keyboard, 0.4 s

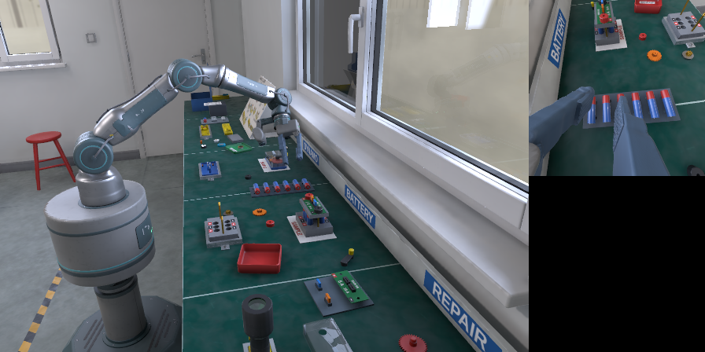R 60 520 1365, 7 78 -62, -96 22 17, 36. Base. Camera 629, -2 39 92, 100 5 0

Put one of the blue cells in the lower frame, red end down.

> d41 f22 w1 k10 q14 j12 x11
